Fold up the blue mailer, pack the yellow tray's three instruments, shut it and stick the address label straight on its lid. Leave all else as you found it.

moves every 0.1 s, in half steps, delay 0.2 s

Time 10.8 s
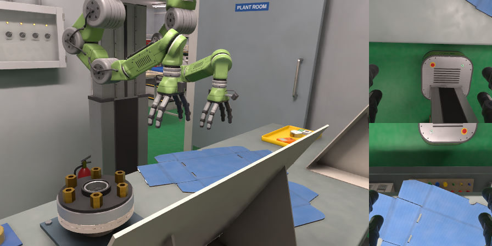C517 R487572493500600499565501576126t518428647i518572647m482572647r482428647e425537528 L533587545500600500432500427126t518571647i518428647m482428647r482571647e488542605

R512500504494478500500t500503499i500499499m500499499r500501499 L508490459497506499500t500497499i500503499m500503499r500497499
R513500506494478500500t500500498i500503497m500503497r500497497 L510488453497508499500t500497500i500504500m500504500r500496500
R513502506494478500500t500498497i500506496m500506496r500494496 L513486448497508497500t500496500i500505500m500505500r500495500
R513502506494478500500t500501499i500500498m500500498r500500498 L513486444497508497500i500505500m500505500r500496500
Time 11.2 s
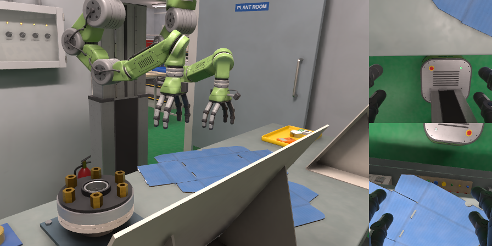C517 R490572494499600496556504583107t518437649i518560650m482560650r482440650e425538528 L535585538501600499429500429119t518567647i518433647m482433647r482567647e491542600

R512502504494478500500t500506501i500493501m500493501r500507501 L513486444495508498500t500497500i500505500m500505500r500495500
R512502504494478500500t500503500i500499500m500499500r500501500 L511486445495508498500t500497500i500504500m500504500
R513500506494478500500t500504501i500496501m500496501r500504501 L512486446495508498500t500497500i500505500m500505500r500495500
R513500506492478501500t500510501i500486502m500486502r500514502 L511488445497508497500t500497500
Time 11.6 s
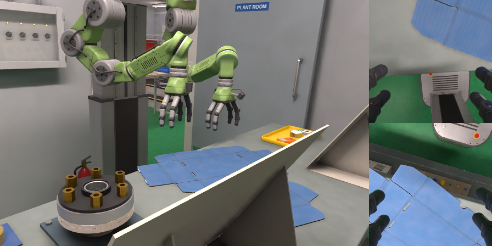C517 R493573495500600491542508591111t518436647i518563647m482563647r482437647e426538528 L538583527502600497425500434108t518563647i518439647m482439647r482561647e497541591

R511500507492476501500t500502499i500497499m500497499r500503499 L511486445495510498500t500497500i500505500m500505500r500495500
R510502505494478500500t500499499i500502499m500502499r500498499 L511486445495510498500t500496500
R513502506494478502500t500503500i500494500m500494500r500506500 L514486446495508498500t500496500i500505500m500505500r500495500
R513502506494478502500t500499500i500500499m500500499r500500499 L512488446497508497500t500496500
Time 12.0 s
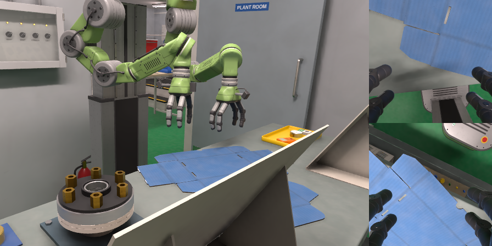C517 R495573495501599486526513596093t518444648i518554648m482554648r482446648e427539528 L541581515503600495421499439099t518559647i518444647m482444647r482556647e501539582

R513500506494476500500t500502500i500497500m500497500r500503500 L513486444495508498500t500496500i500505500m500505500r500495500
R513502506494478500500t500511500i500487500m500487500r500513500 L511486445495508498500t500496500
R513502506494478500500t500504499i500498499m500498499r500502499 L512486446494508496500t500496500i500505500m500505500r500495500
R513502506494478500500t500505500i500494500m500494500r500506500 L512486446494508496500t500497500r500496500
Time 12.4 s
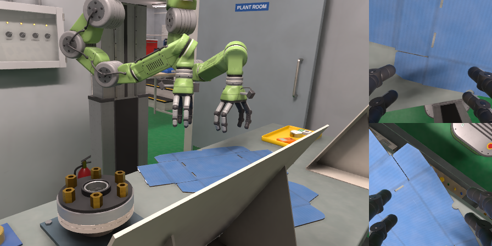C517 R498574496502598482510517598095t518443647i518554647m482554647r482446647e428540528 L544578503504600492417499444089t518554647i518449646m482449646r482551646e506537573

R510500505494478500500t500497500i500504499m500504499r500496499 L512486446495508498500t500496500i500505500m500505500r500495500
R511500507494478500500t500499500 L512486446495508498500t500496500r500496500
R513500506494478500500t500501499i500501499m500501499r500499499 L514486446497510497500t500496500i500505500m500505500r500495500
R513502506494476500500t500503500i500496500m500496500r500504500 L514486446497510497500t500497500i500504500m500504500r500496500
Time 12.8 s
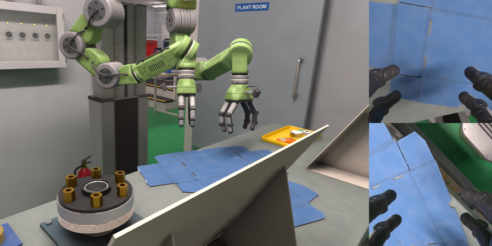C517 R501575497505597478495522597082t518450647i518548647m482548647r482452647e428540528 L547576491505599489414499448079t518549647i518454646m482454646r482546646e509534564

R512502504494476500500t500507500i500489500m500489500r500511500 L512486446495508498500t500494500i500505500m500505500r500495500
R511502507494478500500t500502500i500498500m500498500r500502500 L512488451495506498500t500496500i500504500m500504500r500496500
R511500507494480500500t500507500i500493500m500493500r500507500 L509488456495506498500t500495500i500505500m500505500r500495500
R510500505494482500500t500499500i500502500m500502500r500498500 L508490465495506498500t500495500i500504500m500504500
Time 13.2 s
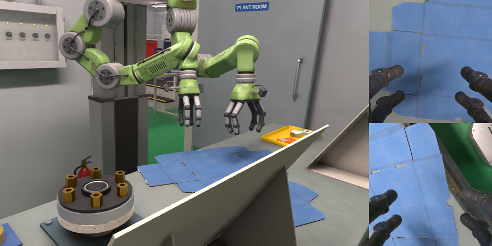C517 R504575497508596475478526594077t518452647i518545647m482545647r482455647e428541528 L550573480506599488411500454069t518544647i518459646m482459646r482541646e513529555

R510500505496484500500t500499500i500497500m500497500r500503500 L507492472497506497500t500495500i500505500m500505500r500495500
R508500504496486501500t500501500i500501500m500501500r500499500 L505494479497504499500t500495500i500504500m500504500r500496500
R506500504496488501500 L504494482497502499500t500498500
Lt500492499i500511498m500511498r500489498
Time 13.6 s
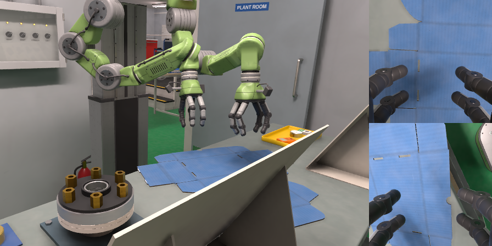C517 R507575498511595472466530589072t518454647i518543647m482543647r482457647e428542528 L552571471507599485409500458057t518538647i518464646m482464646r482536646e515526549

Lt500498500i500501500m500501500r500499500
L499498503
hold
hold
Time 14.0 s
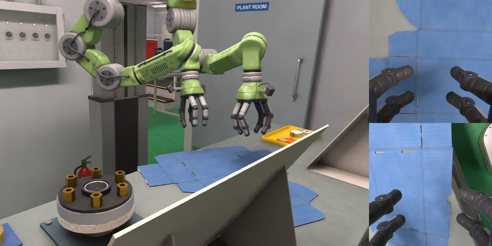C517 R508575498512595472461531587070t518457647i518543647m482543647r482457647e429542528 L552571469507599485409500459044t518531646i518471646m482471646r482529646e516525547

hold
L500500504
R497498503
hold
hold
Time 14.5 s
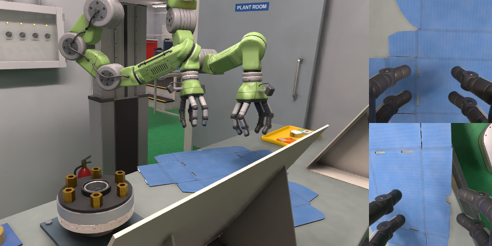C517 R508575498512595472461531587070t518457647i518543647m482543647r482457647e428542528 L552571469507598484409500459049t518533647i518468646m482468646r482532646e516525547

hold
R501500502 L496516501
L493538503
L490566502
L487580500
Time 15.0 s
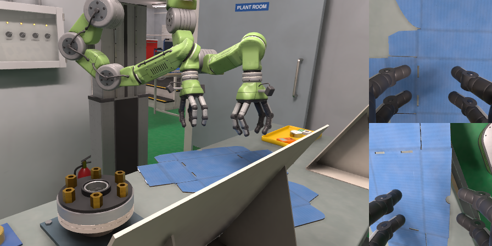C517 R508575498512595472461531587070t518457647i518543647m482543647r482457647e428542528 L552572469507598484409500459049t518533647i518468646m482468646r482532646e515525547

L487584500
L490574502
L493556503
L494542502
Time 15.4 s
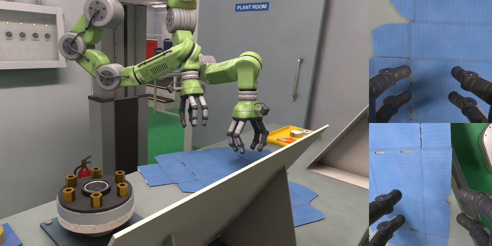C517 R508575498512595472461531587070t518457647i518543647m482543647r482457647e428542528 L550587469507599485409500459050t518533647i518468646m482468646r482532646e514532548

L496532501
L499528503
L499528503
L500532504
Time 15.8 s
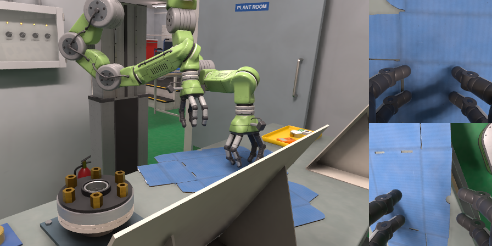C517 R508575498512595472461531587070t518457647i518543647m482543647r482457647e428542528 L549597468507599485409500459050t518533647i518468646m482468646r482532646e513536549

L500534504r500501501
hold
Lm500500502r500501502
hold
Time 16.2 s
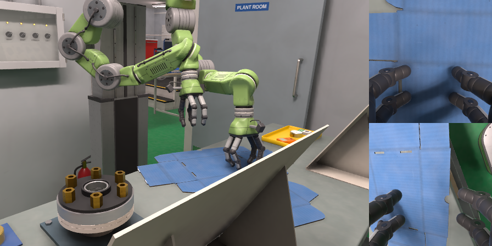C517 R507575499513595471461531587070t518457647i518543647m482543647r482457647e429542528 L549599468508598484409500459050t518533647i518468646m482467645r482532645e514536548

R502500499t500503500i500498500m500498500r500502500 L498532507r500501503
R497504503t500504500i500495500m500495500r500505500 L492532518m500500503
R491508510500498500500t500502500i500498500m500498500r500502500 L484532532r500502503
R484514519t500503500i500496500m500496500r500504500 L474534546
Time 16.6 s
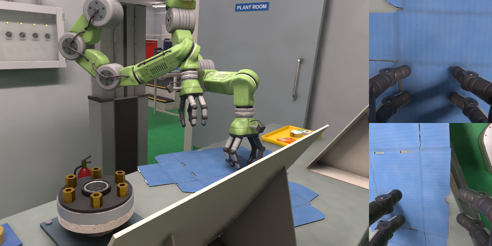C517 R507575499512595471461531587069t518458647i518542647m482542647r482458647e429542528 L549599468507598484409500459050t518533647i518468646m482467645r482532645e514535548

R477514530497500499500t500510499i500487498m500487498r500513498 L470534556m500499502
R471518536t500504500i500496500m500496500r500504500 L470534556
R468522540497500499500t500508499i500490499m500490499r500510499 L472534551r500504502
R471522536497498499500t500500501i500501501m500501501r500499501 L482534537
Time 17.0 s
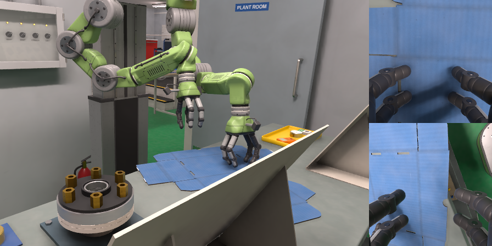C517 R504578502513595471461532586056t518463647i518536646m482536646r482464646e424544529 L546598473508598483409500459050t518533647i518468646m482468646r482531646e511540554

R475520531t500502500i500499500m500499500r500501500 Lr500505503
R481516524t500502500i500497500m500497500r500503500 Lm500498502
R487512518500500500500t500502500i500499500m500499500r500501500 Lr500506503
hold
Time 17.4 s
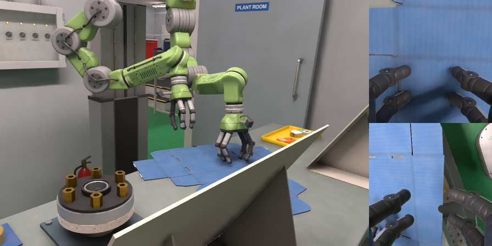C517 R498582509514594469461534585047t518468647i518531646m482531646r482469646e416546529 L543598478508598483409501459050t518533647i518468646m482468647r482531646e508543559

R499502503 L495536515503498501500r500507502
Ri500501500m500501500r500499500
Lr500508502
hold
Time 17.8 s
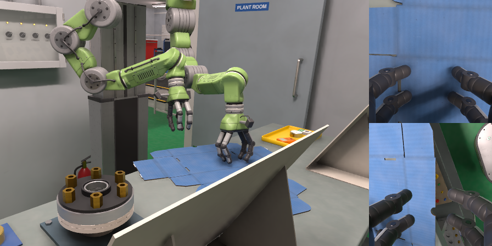C517 R496584512515594469461534585044t518470647i518530646m482530646r482470646e413546529 L543598478508598483409500459050t518533647i518468646m482468647r482531647e508542559

Lm500497501r500508502
R503500501 Lr500509502
R504502500
hold
Lm500497501r500510502
hold
Lm500496501r500510502
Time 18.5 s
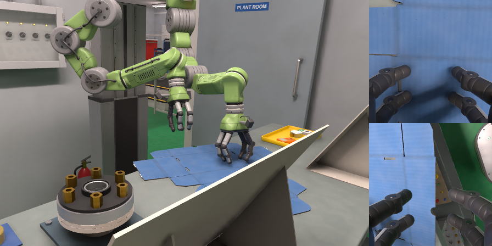C517 R496584512514594469461534585044t518470647i518530646m482530646r482470646e414546529 L543598478508598483409500459050t518533647i518468646m482468646r482532646e508542559

R501510497 Lr500511502
R505528492497500499500 Lm500496502
R509550484e496516501
R513570478496500500500e499518503
R514572475495500498500 Lm500495502r500512503
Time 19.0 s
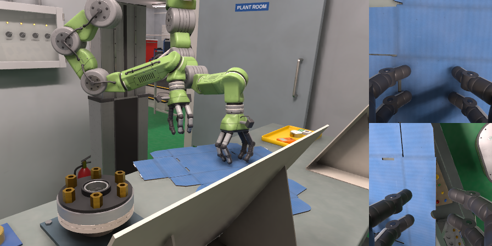C517 R497588510515594468461535585044t518470647i518530646m482530646r482470646e414547529 L543598478508598483409500459050t518533647i518468646m482468646r482532646e508542559

R515558477
R514536475
R516516468499500498500
R514496469 Lm500494502r500513503
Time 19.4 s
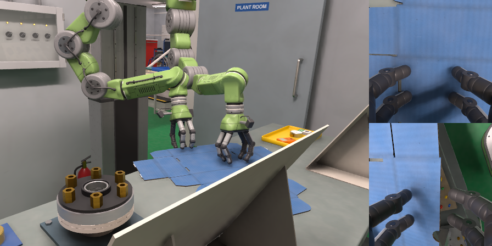C517 R500601505515593466461537584044t518470647i518530646m482530646r482470646e414551530 L543598478508598483409500459050t518533647i518468646m482468646r482532646e508543559

R509478479
R509462484500500500500
R509450484505500502500m500499500 L492534514r500514503
R514444474510500505500i500496500m500497500
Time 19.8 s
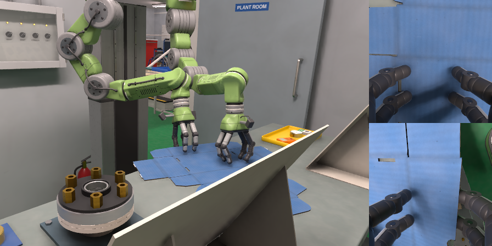C517 R502599500516593466461537584047t518470647i518532647m482532647r482470646e417552530 L543598478508598483409500459050t518533647i518468646m482468646r482532646e508543559

R520442461515500507500m500495500
R526452450521500509500t500501500i500497500m500497500r500501500 Lm500493502r500515503
R530464442526500512500t500507498i500489497m500489497r500509498
R530478438526500512500t500514496i500478494m500478494r500519495
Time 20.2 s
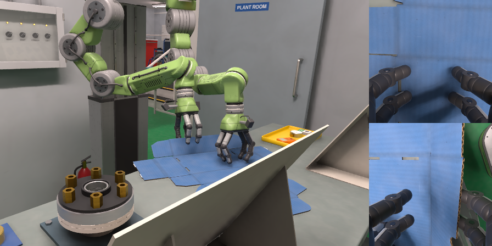C517 R505589495512596474460528587049t518470647i518535647m482535647r482470646e423549529 L543598478508598483409500458050t518533647i518468646m482468646r482532646e508543559

R528494438521500509500t500521493i500466488m500466488r500530489 Lr500516503
R526506443514500508500i500472490m500472490r500523491
R521516454508502504500t500505498i500487496m500487496r500508497
R514518469504502500500t500486506i500516508m500516508r500480509 Lr500517502
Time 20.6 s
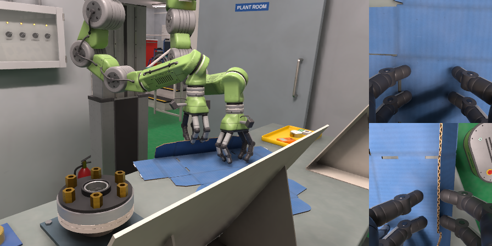C517 R510587483504599491458510590010t518488641i518514641m482513641r482493639e438543522 L543598478508598483409500458050t518533647i518468646m482468646r482532646e508543559

R505512485502500499500i500519509
R499502503t500490504i500514506m500512505r500485506 Lm500492502
R493496515496500500500i500504501
R487494528t500501500i500497499m500497499r500503499 Lr500518502
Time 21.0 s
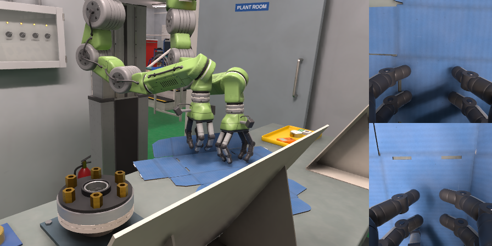C517 R512589478503600494458507591027t518478646i518521646m482521646r482480646e444543518 L543598478508598483409500458050t518533647i518468646m482468646r482532646e508543559

R484494538503500501500t500505499i500491498m500491498r500509498
R483500540508500504500t500504500i500497500m500497500r500503500
R484504538513500506500t500505499i500493498m500492498r500507498 Lm500491502r500519502
R489506528513500506500t500500501i500502501m500502501r500498501
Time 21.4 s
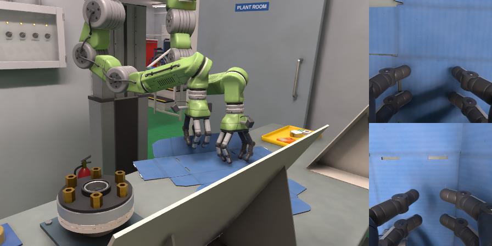C517 R510588484503600494459507591022t518480646i518518645m482518645r482483645e441543520 L543598478508598483409500458050t518533647i518468646m482468646r482532646e508543559

R494504513t500503499i500495499m500495499r500505499
Rt500499501i500503502m500504502r500496502 Lr500520502
Rm500503501r500497501
hold
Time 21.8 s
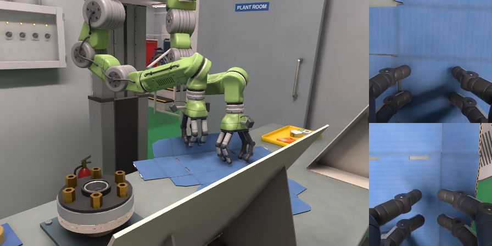C517 R508589489500600500459500591017t518483646i518515645m482515645r482485645e440542521 L543598478508598483409500458050t518533647i518468646m482468646r482532646e508543559

Rt500501500i500498500m500498500r500502500 Lm500490502
R499500503505500502500t500505499i500492498m500492498r500508498 Lr500521502
R500502504508500504500t500504500i500496500m500496500r500504500
R498502505508500504500t500506498i500491497m500492497r500508497
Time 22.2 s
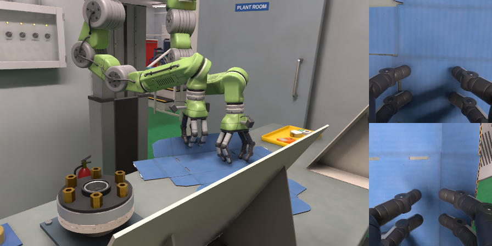C517 R508589489500600500458500591019t518482646i518517647m482517646r482483646e440542521 L543598478508598483409500458050t518533647i518468646m482468646r482532646e508543559

R497502503508500504500t500500501i500500501m500500501r500500501
R497500503510500503500t500501500i500499500m500499500r500501500 Lm500489502r500522502
R500500504510500503500t500507498i500491497m500491497r500509497
R498502505508500505500t500501501i500500501m500500501r500500501
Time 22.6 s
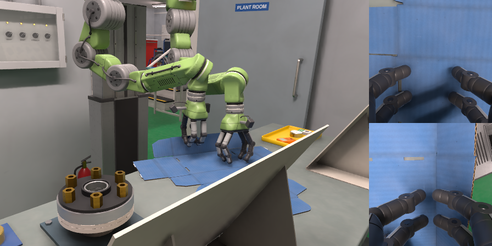C517 R507590490497600506459493591008t518487646i518511646m482511645r482489645e441541520 L543598478508598483409500458050t518533647i518468646m482468646r482532646e508543559

R499502503506498504500t500502501i500498501m500499501r500501501
R499500503505500502500t500502501i500500502m500500502r500500502 Lr500523502
Rt500505500i500497501m500497501r500503501 Lm500488502
Rt500505500i500496500m500496500r500504500
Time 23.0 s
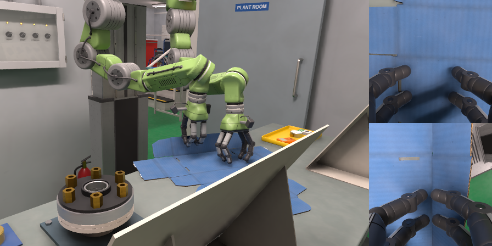C517 R507590490494599511458487590003t518490646i518508646m482509646r482491646e443540519 L543598478508598483409500458050t518533647i518468646m482468646r482532646e508543559

Rt500501500i500497499 L497524514
Rt500509496i500486493m500487494r500513494 L502504516r500524501
Rt500504498i500493497m500494498r500506498 L511476519m500489502r500521501
L521440516m500494501r500512500
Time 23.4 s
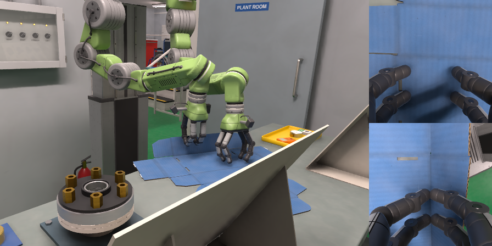C517 R507590491494599513459486590000t518493647i518506647m482507647r482493647e443540519 L543598479507598484409500458050t518533647i518468646m482465647r482537648e508543559

L526416518m500504499r500489499
Ri500495498m500495498r500505498 L527420526m500509498r500481499
L533434543499494498500m500509498r500482499
Rt500503499 L540450562497488499500r500490499
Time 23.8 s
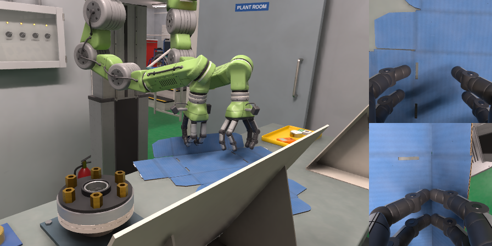C517 R507590490494599513459486590000t518493647i518506646m482506647r482494647e443540519 L548587483507598484409500458050t518533647i518468646m482459648r482547648e509540561

Rm500496498r500504498 L550464582497484499500
L558468598497480499500
Rt500503498 L561470607499478496500
L560472610499480496500
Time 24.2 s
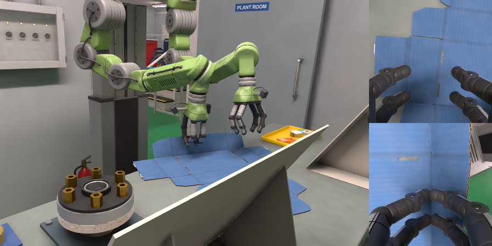C517 R507590490494599513459486590000t518493647i518506647m482506647r482494647e443540519 L557577496510598482413500451050t518533647i518468646m482466647r482534647e511539567

L558472611499480498500
Ri500496498 L560472610497478499500
L559472608497478497500
Rt500502499 L558474604499480496500
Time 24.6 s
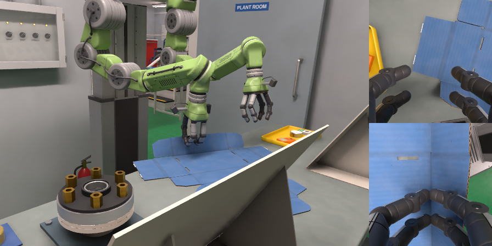C517 R507590491494599513459486590000t518493646i518506646m482506646r482494646e443540519 L569571518514597482421500439050t518533647i518468646m482466647r482534647e511540579

L548476589499482498500
L537482570499486498500
L522488543
L510494520502496499500
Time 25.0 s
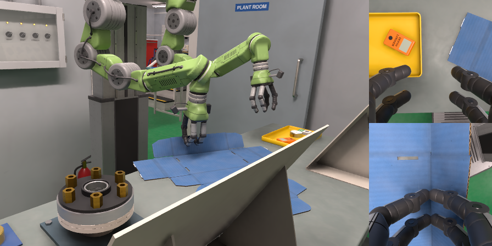C517 R507590491494599513459486590000t518493646i518506646m482506646r482494646e443540519 L580566537518597481430499428050t518533647i518468646m482466647r482534647e511539587

hold
hold
hold
Rm500497498
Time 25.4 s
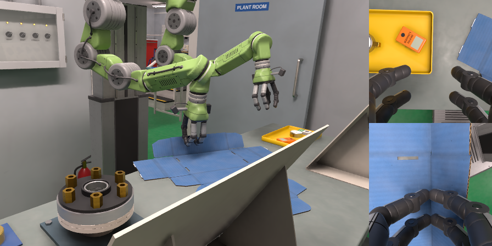C517 R507590491494599513459486590000t518493646i518506646m482506646r482494646e443540519 L583565541519597482432500427050t518533647i518468646m482466647r482534647e511538589

Rr500503498
R496498501 L496498501
R494498502 L496498500
hold
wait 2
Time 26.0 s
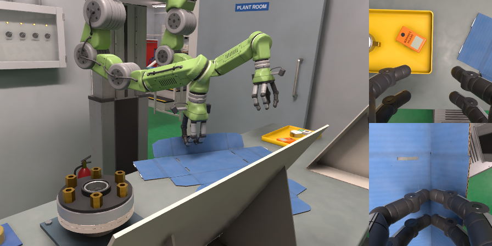C517 R506590491494599513459486590000t518493646i518506646m482507646r482494646e443540519 L582565541519597483432500427050t518533647i518468646m482466647r482534647e511538589

R483498513
R470498528500502500500
R464496541500506500500
R471496547500514500500
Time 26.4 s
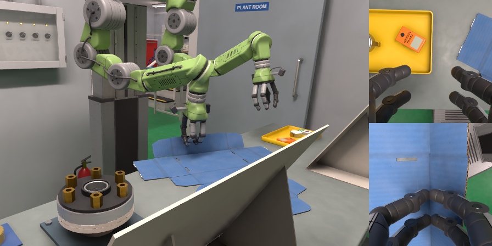C517 R505590491494599513459486590000t518493646i518506646m482507646r482493646e442540519 L582565541519597483432500427050t518533647i518468646m482466647r482534647e511538589

R490498547500528500500
R512500545501542502500
R532500539503550501500
R541500536502552499500
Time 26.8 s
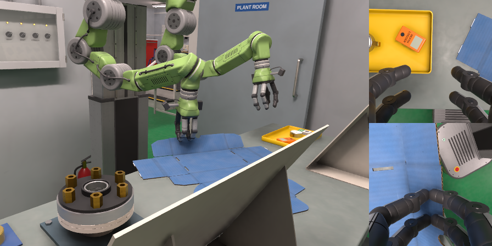C517 R500589500496599512469487594000t518493646i518505646m482506646r482493646e434542524 L582565541519597482432500427050t518533647i518468646m482466647r482534647e511538589

R547500528500552500500
R553498521500552500500e532510494
R556498513501552497500
R556498507501552497500
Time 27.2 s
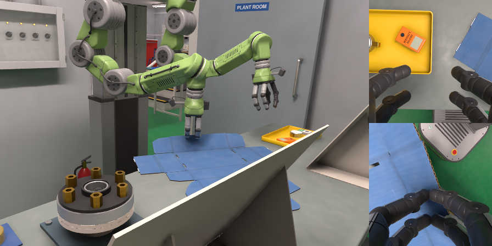C517 R509589507500599513504487599000t518493646i518505646m482506646r482493646e438546524 L582565541519597483432500427050t518533647i518468646m482466647r482534647e511538589

R558498500499552498500
R557498494499552498500
R555498488499550498500i500497499
R554498484499550498500
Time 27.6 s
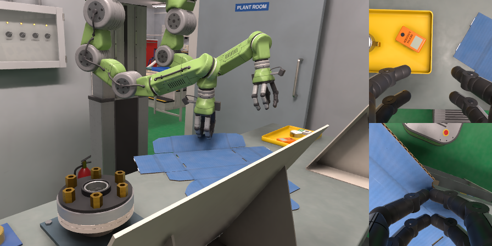C517 R521589509505599513540487591000t518493646i518505646m482506646r482493646e446548522 L582565541519597483432500427050t518533647i518468646m482466647r482534647e511538589

R554498478499552498500
R550498473501552497500
R548498467501552497500
R544498462499552498500
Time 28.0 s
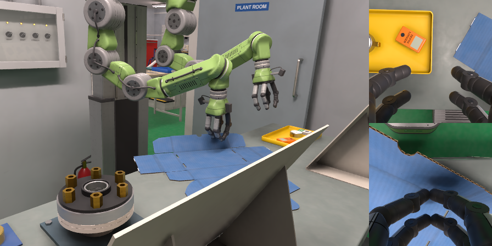C517 R533589506509599509570487571000t518493646i518506646m482506646r482493646e456549520 L582565541519597483432500427050t518533647i518468646m482466647r482534647e511538589

R540498459499552498500
R536498454499552498500
R533498451499552498500
R528498449499552498500
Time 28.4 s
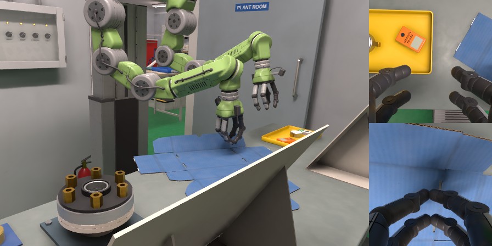C517 R543589499512599506590486540000t518493646i518506646m482506646r482493646e464548517 L582565541519597483432500427050t518533647i518468646m482466647r482534647e511538589

R523498447499552498500
R517498442497552499500
R513498442498550501500
R506498442500550500500
